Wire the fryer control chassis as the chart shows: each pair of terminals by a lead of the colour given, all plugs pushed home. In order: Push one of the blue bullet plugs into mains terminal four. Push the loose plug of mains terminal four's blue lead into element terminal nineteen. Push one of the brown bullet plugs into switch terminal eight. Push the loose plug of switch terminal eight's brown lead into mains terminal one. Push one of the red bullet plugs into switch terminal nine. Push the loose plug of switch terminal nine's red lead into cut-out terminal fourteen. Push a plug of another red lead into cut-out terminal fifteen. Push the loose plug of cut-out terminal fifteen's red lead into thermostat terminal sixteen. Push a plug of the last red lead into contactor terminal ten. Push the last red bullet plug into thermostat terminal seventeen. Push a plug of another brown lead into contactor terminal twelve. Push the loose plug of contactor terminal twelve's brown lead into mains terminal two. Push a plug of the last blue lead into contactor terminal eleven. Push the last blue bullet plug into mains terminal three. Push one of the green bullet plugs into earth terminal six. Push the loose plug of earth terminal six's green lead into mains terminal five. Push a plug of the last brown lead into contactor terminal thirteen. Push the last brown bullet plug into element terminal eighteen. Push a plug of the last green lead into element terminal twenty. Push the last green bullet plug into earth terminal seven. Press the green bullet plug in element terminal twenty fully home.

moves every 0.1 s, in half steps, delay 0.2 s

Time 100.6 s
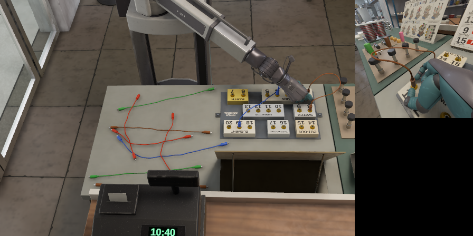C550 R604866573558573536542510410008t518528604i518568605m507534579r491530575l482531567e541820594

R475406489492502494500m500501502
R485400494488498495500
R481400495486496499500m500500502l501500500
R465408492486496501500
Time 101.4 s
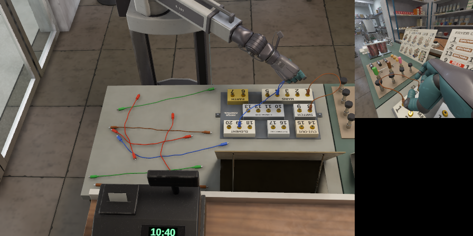C550 R589830568560576524541495409013t517525604i517570606m506536586r491531579l482532571e526792597

R400506471495508519500
R403508458497510521500
R407508447496510524500
R412508441495512525500
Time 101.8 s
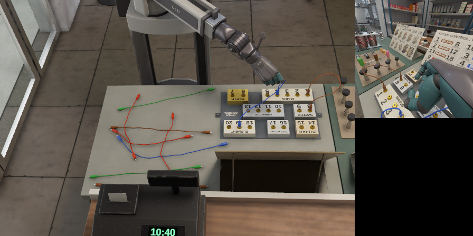C550 R569831565553583518538496407013t517525604i517570606m506536587r491531579l482532571e511788598

R412506441495512525500
R407506442496512527500
R406506446498514525500
R404508450498514525500
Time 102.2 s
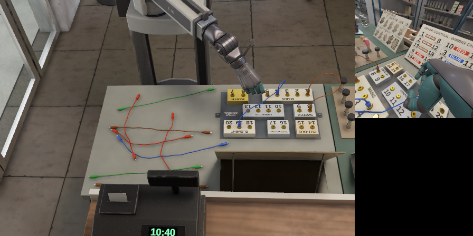C550 R549832554539591511530499405013t517525604i517570606m506536587r491531579l482532571e501785592

R403508455499514527500
R403506458499516527500
R400506461499516527500
R395506465499516527500
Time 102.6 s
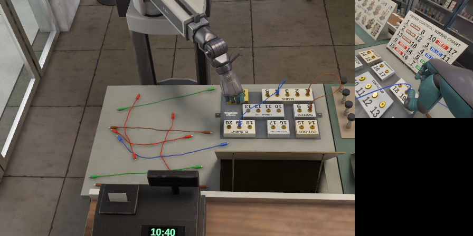C550 R525834541520598506520502402013t517525604i517570606m506536587r491531579l482532571e493783586

R396506469500516526500
R397506473502516524500
R396508477502518524500
R395508480503518526500
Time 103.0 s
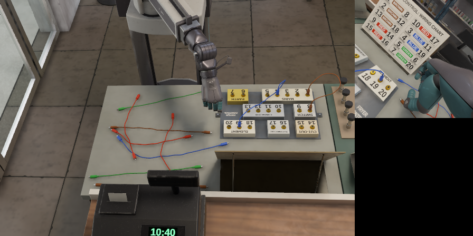C550 R505835535505600504509504400013t517525604i517570606m506536587r491531579l482532571e484782582

R395506486503518526500
R393506490505518525500
R394508494505520525500
R394508497505520525500
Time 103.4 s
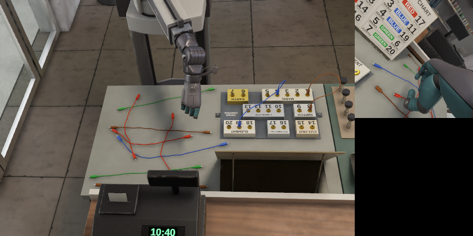C550 R479836531486599507493506400013t517525604i517570606m506536587r491531579l482532571e476782578

R395506501505520522500
R393506506507520521500
R394506510508520522500
R394506513508520522500
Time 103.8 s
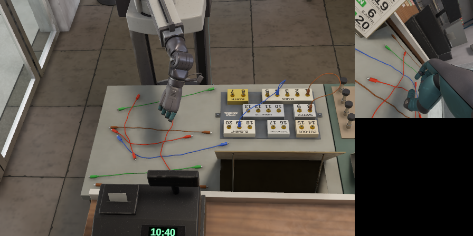C550 R458837531473595513479507403013t517525604i517570606m506536587r491531579l482532571e466784575

R395508517508520522500
R396508521507520521500
R397508526507522521500
R398510530508522519500
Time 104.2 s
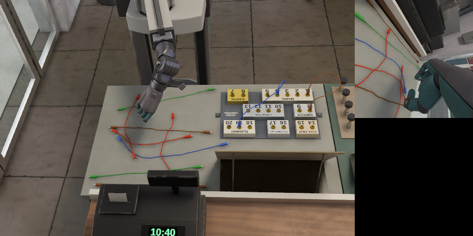C550 R435837534462589523463508407013t517525604i517570606m506536587r491531579l482532571e456786573

R402514535510522518500
R407522535512520518500
R414542519515518518500
R423564501520516517500
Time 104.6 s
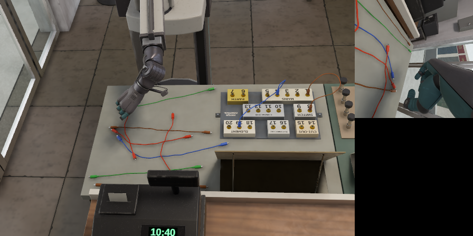C550 R412839541454582534448507415013t517525604i517570606m506536587r491531579l482532571e445790573

R448578494521512513500
R471580493520506512500
R485568494516502507500
R495548497511500504500
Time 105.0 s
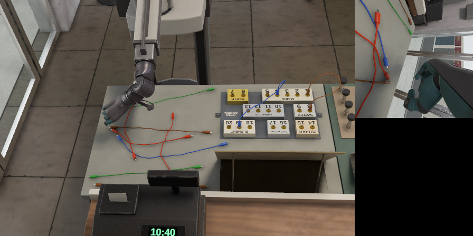C550 R394850545450569552435510425013t517525604i517570606m506536587r491531579l482532571e436804565

R499526498
hold
hold
hold
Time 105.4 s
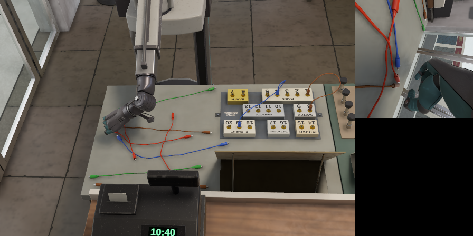C550 R392861545448562558434514426013t517525604i517570606m506536587r491531579l482532571e436814561

hold
hold
R499502498
hold
R500502500
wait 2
R498512501500502500500t500502500i500498500
R498524504i500499500
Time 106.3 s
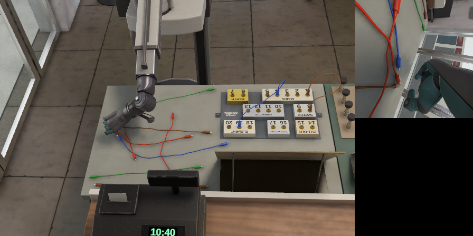C550 R392861545448563558434514426013t517525604i517570606m506536587r491531579l482532571e436815561

R498534504t501507498i502492497m500499498r500499498l501500499
R500540503500502500500t500501500i500498500m500500501r500500499l500501500
R498538501t500501500i500498500m500500501
R499532498t501507497i501492496m500500498r500500497l501500498
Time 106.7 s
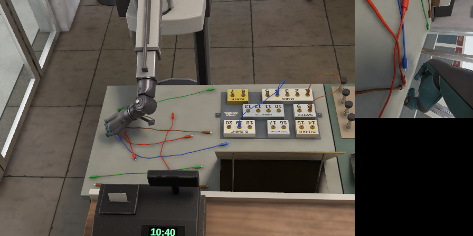C550 R392867546448562559433514427006t518529603i518566604m506536586r491531578l482532570e436819561

R499522498t500499500i499500500m500501500r500500499l501500501
R500514500t500499501i500502501r500500501
Rr500500501
R499502498
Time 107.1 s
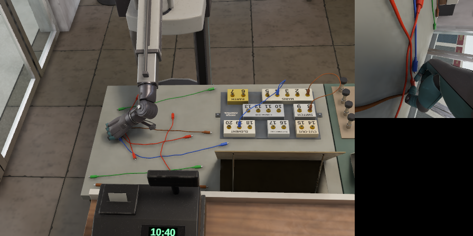C550 R392873546449562559433513427003t518531603i518563604m506536586r491531577l482532570e436825561

Ri499502501
R499504498502500499500i499503501
hold
Rt500502500i500500501
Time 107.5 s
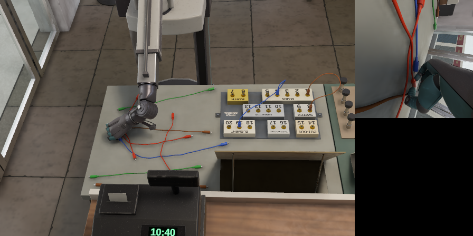C550 R392873546449562559433513427006t518530604i518564604m506537587r491531578l482532571e436825561

R499502498499500498500t500505500i500496500
hold
R497504500500500497500t500504500i501496500
R497502500500500497500i501496500
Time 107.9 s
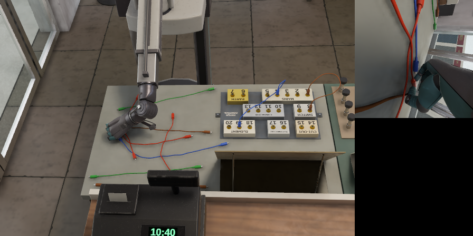C550 R392873546449563558433513427002t518533604i518563604m506537587r491531578l482532571e436825561

R500502500497500497500t500502500i501496500
Rt500500499i499500500
Rt500500498i500498498m500499499r500500499l500500499
Rt501503497i501496497m500498496r500499496l501499497
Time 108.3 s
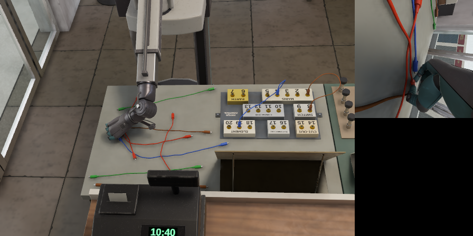C550 R392873546450565558433514427000t518535604i519559604m506537587r491531578l482532571e435824561

Rt501505497i501494497l502499496
Rt501504498i501496498m500498496r500499496l502499496
R497502497t500504499i501495499m500498496r500499496l502500496
R494500492500498500500t500502500i500497500m500498496r500499496l501499496
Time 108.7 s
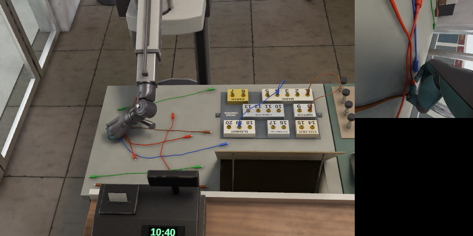C550 R392874546450565558433514427000t518536603i519558603m507535583r492531575l483531567e435824561

R490498488498494501500t500502499i500497499m500499496r500499496l501499496
R485498482498488504500t501503498i501496498m500499496r500499496l501500497
R481498477497484505500t500501498i500497498m500499496r500499496
R481500477497484505500t500501499m500500497r500500496l500501499
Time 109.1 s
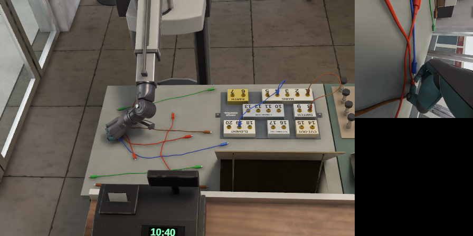C550 R391873544448565556435513425000t518536604i519558604m507533578r492529571l484530562e435824561

R482500478497486505500l500501500
R485500482497488505500l500500501
R489500486
R494500492498496501500
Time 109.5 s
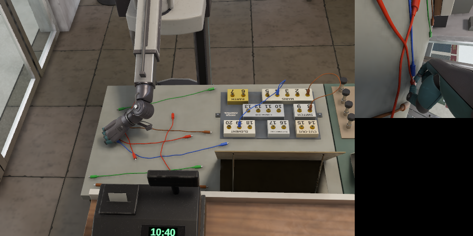C550 R387873539439564548444508418000t518536604i519558604m507533575r492529568l483531560e433825561

hold
R500500500500500500500
hold
hold
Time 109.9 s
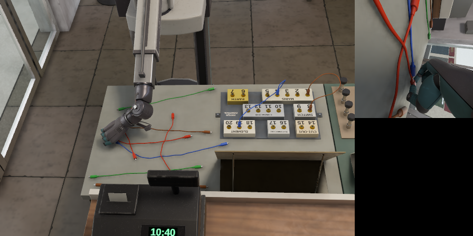C550 R386873538437563545446507416000t518536604i519558604m507533575r492529568l483531560e432826562

R499502498493500504500i500498499m500500501r500500499
R497504500487500506500t500501500i500499500m500500501r500500499l500500501
R498506501491500505500t500499500i500501500m500500499r499500500l500500499
R500506500m500500499r499500500l501500500
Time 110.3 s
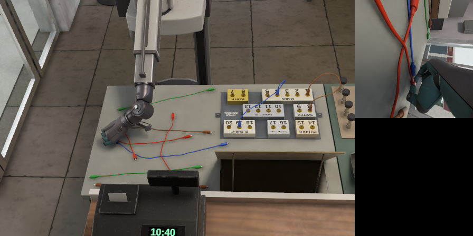C550 R386873538436564543446503416000t518536604i519558604m507533575r492529568l483531560e432826562

R499506498t500498500i500501500r501500500l501500500
Ri500501500r501500500
Rt500495502i499504501
Rt500494500i499507501m500501503r499500503l500500505
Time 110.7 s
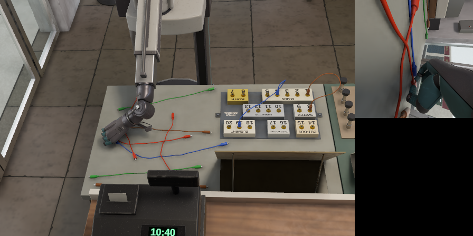C550 R386874538435564542446500416000t517535604i519560604m507533575r492529569l483531560e433828564

Rt501494500i499507501m500503505r499500505l499501506
Rt501495500i499506501m500503506r499500505l499500504
Rm500500507r500501503l500500502
Rt501499500i500501501m499501508r500502504l500502506
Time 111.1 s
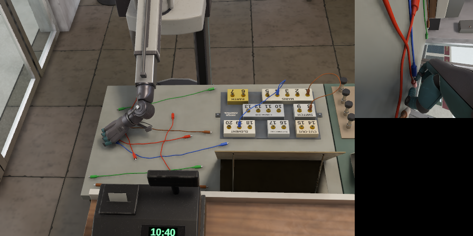C550 R386874538435564542446500416007t517529604i518565604m507535578r492529573l482531564e433828564

Rt501504499i501497499m499501504r500502503l500502505
Rt501508498i501492498m500500498r500500498l501501501
R499506498500500497500t501512496i502488495m500498496r500499496l501499496
Rt501510496i502490495m500498496r500499496
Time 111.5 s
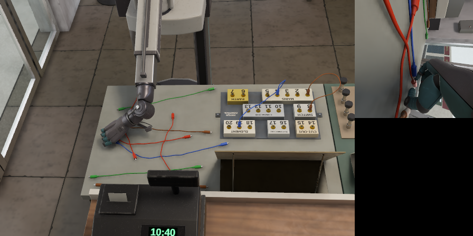C550 R386874538435564542446500416007t518529603i518566604m506536585r492531577l482532569e433828564

R498506501497500497500t501508498i502492497m500498496r500499496l501499496
Ri501493497m500499496r500499496l501500496
R500504500500500497500t500507498i501492497m501499496r500499496l501500496
R499506498500500497500t500507497i501490496m501499496r500499496l501500496
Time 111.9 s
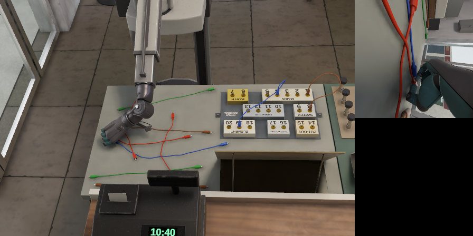C550 R386874538436566540446499416000t518537602i519560602m506533580r492530572l483531564e433828564

R497506500500500497500t501508496m500499496r500499496l501500496
R498506501500500497500t501509496i502490495m500499496r500499496
Rm500499496r500500496l500500498
R497506500
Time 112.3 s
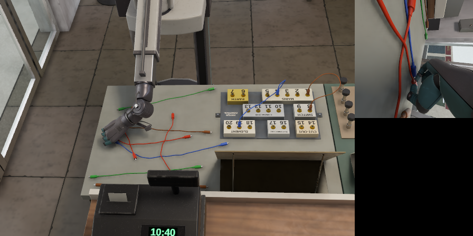C550 R386874537437567540446500416000t518538602i519560603m507532575r492529568l484531559e432827564

Ri502489495m500500497r500500497
hold
R504492499499500498500
R513472497496498498500
R529450491491494495500t501507496i502491495m500501499r500501498
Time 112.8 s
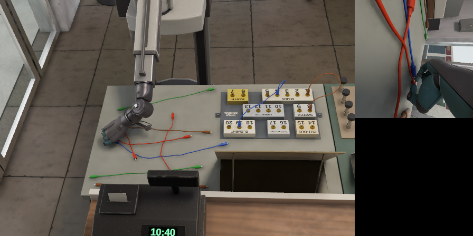C550 R386874537438567540446500416000t518538602i519559603m507532571r492528565l483531556e432827564

R547436487487492490500t501504498i501495497
R561432486486492486500
R570432484486490483500i501494496
R570432484485488482500t500506497i501492495
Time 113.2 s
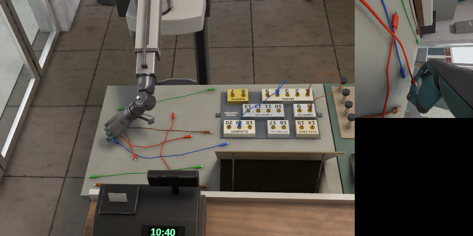C550 R392864536440573533449496414000t518537603i519559604m507532569r492529564l483531556e436817567

R570432484483488480500t501507497i502491495
R569434477483488480500t501508496i502490494
R568436467484488477500t501510495
R568438459484488477500i502490494
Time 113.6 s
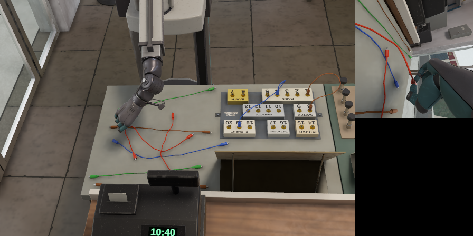C550 R409849532448583519456492411000t518537603i519559604m507532569r493529564l483531556e444801573

R568438457484488477500t501511494i503489493
R569438458484488477500
R567438462484488477500
R567438465484486474500
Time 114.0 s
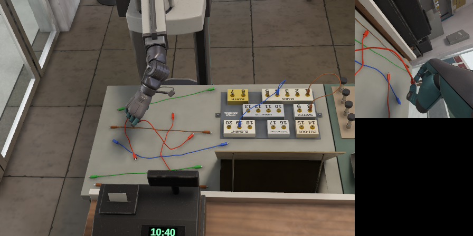C550 R423837524460591505461488408000t518537603i519559604m507532569r493529564l483531556e450788573

R568436467483486473500
R568434469483486473500t504511494i494490492
R568432472483486473500
R566428476483486473500
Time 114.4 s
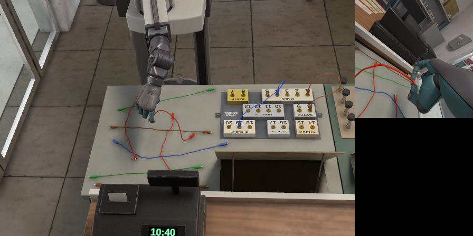C550 R441822515479597489469483407000t516538603i527557604m507532570r493529564l483531556e454777572

R563426479483486473500
R563426482483486470500i501489494
R565428488483486470500
R571458495490484472500
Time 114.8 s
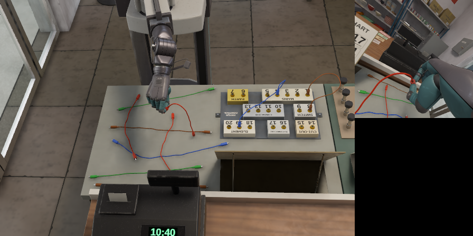C550 R457806509501597475474476406000t519538603i520559603m507532570r493529564l483531556e457766573

R579500502498482473500
R578536497504484473500
R574560488509486477500
R576562479511486478500
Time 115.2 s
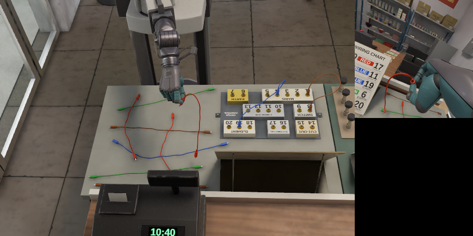C550 R475797508524592470480474405000t519538604i519558604m507532570r493529564l483531556e460762574

R582550471508488478500
R587530464505488478500
R589510460502488477500
R593502462501488476500
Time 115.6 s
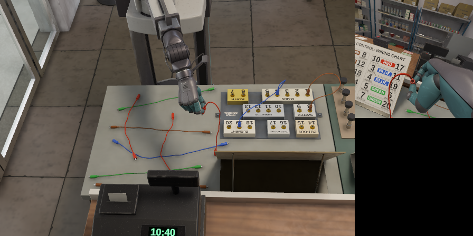C550 R491807505540589478486482403000t519538604i519558604m507532570r493529564l483531556e468771567

R595498468501488479500
R596498475501488479500
R596496481501490479500
R587498485502492483500
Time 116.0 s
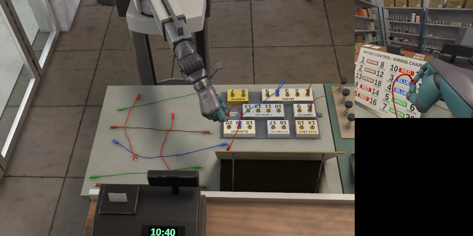C550 R512809498555582483492485401000t519538604i519558604m507532570r493529564l483531556e478774556

R575498487501492486500
R561498489501492489500
R553498492501494492500
R546498493501496492500t501510494i502492495
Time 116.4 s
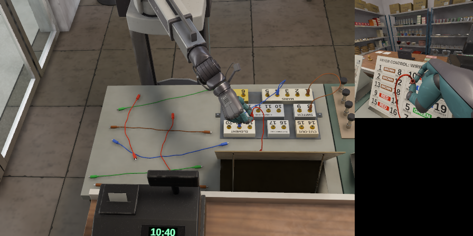C550 R533808494567574488497487401000t519538604i519558604m507532570r493529564l483531556e490777550

R543498493501496492500t500506496i501495497
R543500496502496493500t500505497i500496498
R543502498502494493500
R538508505
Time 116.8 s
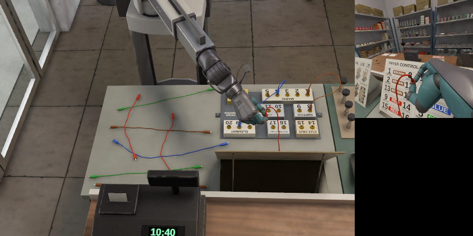C550 R547807493572569492501487401000t519538603i519559604m507532570r493529564l483531556e498778547

R531514513503496497500
R518522522
R501528530503496500500
R492530535504498502500
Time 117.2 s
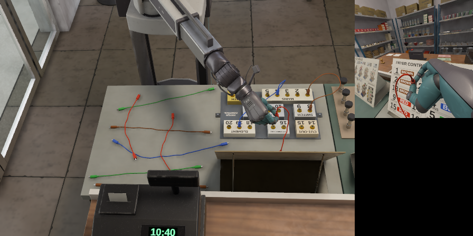C550 R555808494574567495504489401000t519537603i519559604m507532570r493529564l483531556e504780546

R491528533504498502500
R490532535504498502500
R488536539505498503500
R487542547508498504500
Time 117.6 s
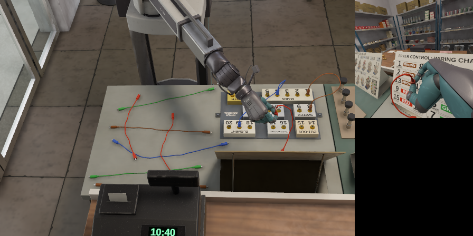C550 R556815501574567499506491401000t519537603i519559604m507532570r493529564l483531556e504785552

R486550558508498504500
R496554568508494504500
R513552575509492505500t500506497i501494497
R537544573507488505500
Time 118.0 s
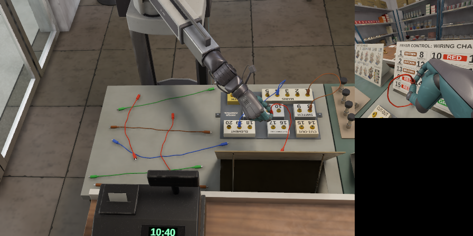C550 R554825513573569503507496400000t519537603i519559604m507532570r493529564l483531556e501791561

R559532565505486503500t500507496i501493496
R574524561504484502500t500506497i501495497
R580518559501484502500i501494497
R578518557501484502500
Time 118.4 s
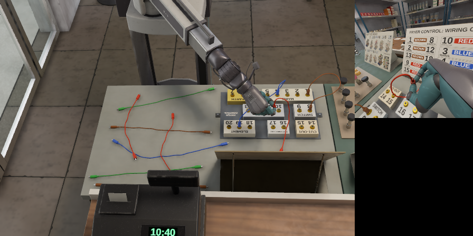C550 R562835529570571512515502401000t519537603i519559604m507532570r493529564l483531556e507797571

R574520558504484502500t500507496
R550514542503488500500t500506497
R518504516t501507496i502493496
Rt501508496
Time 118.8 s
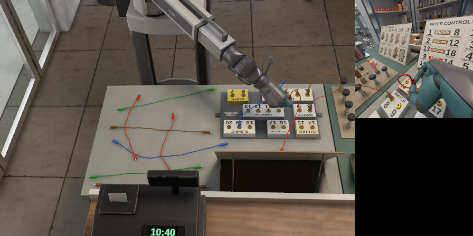C550 R579840543567571521527504404000t518537603i519559604m507532570r493529564l483531556e520800577

R496498498t501505497i501495497
hold
hold
hold
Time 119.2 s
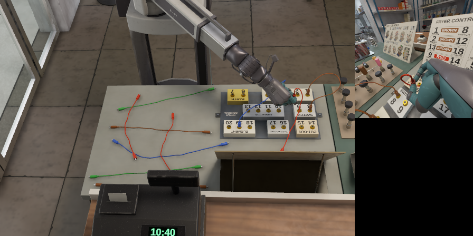C550 R582840545566571523529504404000t518537603i520559604m507532570r493529564l483531556e522801578

R497498497
hold
hold
R513522531503494503500
R524548563507490505500
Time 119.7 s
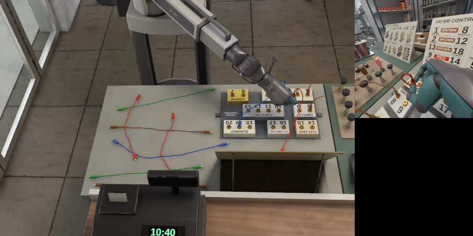C550 R582840545566571523529504404000t519537603i519559604m507532570r493529564l483531556e522801578

R518566568509490508500
R506572555509492508500t500507497i501494497
R512560511507496505500t500508496i501492496
R524542470504500505500t500509495i501491495
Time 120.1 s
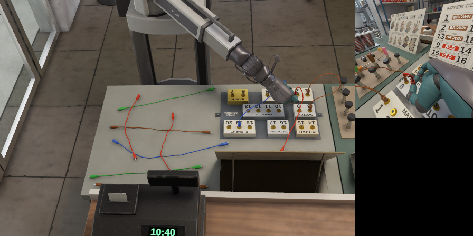C550 R586852558561573530535510407000t519537603i519559604m507532570r493529564l483531556e526807584

R525524456501502502500t500508496i501493496
R521506462t501509495i502492495
R511498478t501508496i502493496
Rt501505497i501495497
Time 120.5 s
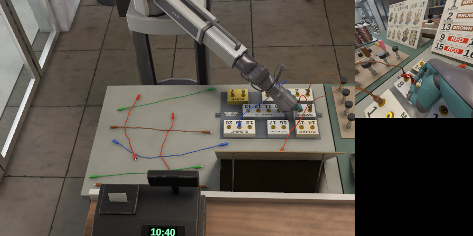C550 R591860553560573532535513407000t518537603i519559604m507532570r493529564l483531556e531814580

hold
hold
hold
R497506500t500507496i501494496m500500501r499500499l501500501
